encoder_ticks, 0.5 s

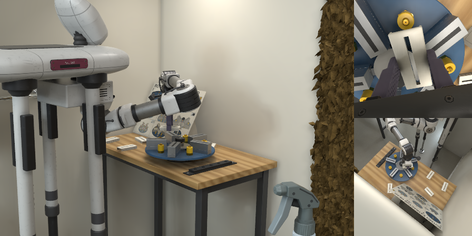R joints 61 107 -76 119 -71 91 114, 651 21 132, 5 2 -100, 80 60 5, 40. Torso joints 591. Base. Camera -824 -1472 595, 70 69 -20, 70 -71 1
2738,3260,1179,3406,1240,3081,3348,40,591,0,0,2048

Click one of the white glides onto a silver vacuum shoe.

2916,3244,1171,3357,1218,3083,3365,30,592,0,0,2048
